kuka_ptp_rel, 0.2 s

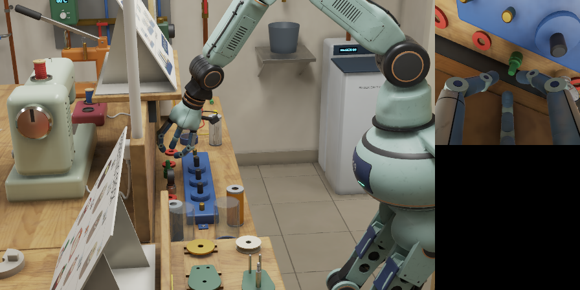R joints 6 37 103 -32 10 -55, 585 -92 58, 40 -15 -90, 20 98 -7, 30, tips 0 -23 146, 20 12 147, -20 12 147. Torso joints 291. Base. Camera 603 1614 747, -8 -93 -37, -100 9 -2

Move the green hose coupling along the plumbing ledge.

PTP_REL {A1 -0.43, A2 2.11, A3 -1.22, A4 -4.17, A5 -0.50, A6 4.81}
GRIP(30.2)
